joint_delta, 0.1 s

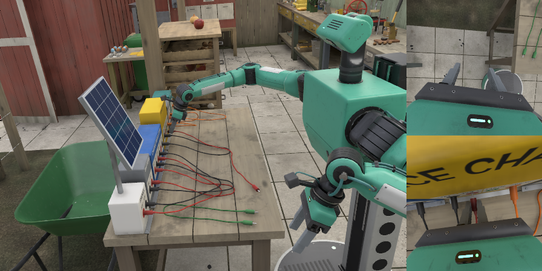R joints 81 69 -85 90 74 -65 32, 672 -515 908, 41 -6 -91, -14 -99 1, 13. L joints 129 105 -108 135 90 -87 17, 397 448 1034, 41 -10 -91, -25 -97 0, 66. Torso joints 585. Base. Camera 647 1037 1610, -8 -90 -44, -99 12 -8

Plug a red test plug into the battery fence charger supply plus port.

R500488502481503502491487 L500499499499500501500500 B500500500
